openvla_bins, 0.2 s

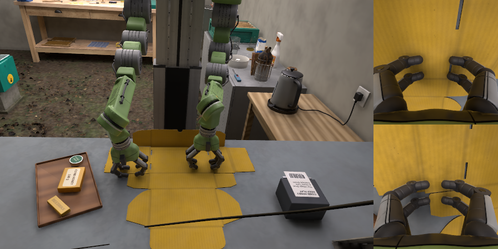R -198 177 950, 10 75 65, 99 -12 -2, 20, tips 18 -18 130, 18 18 130, -18 18 131, -18 -19 130. L 64 163 1007, -7 88 48, 100 3 9, 45, tips 19 31 130, 18 -30 130, -18 -31 131, -18 31 131. Base. Camera 674, 6 -84 -54

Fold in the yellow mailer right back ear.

129 128 128 128 128 128 40 128 128 128 128 128 128 128 128 128 128 128 128 128 128 128 128 128 128 151 128 128 128 128 128 128 128 128 128 128 128 128 128 128 128
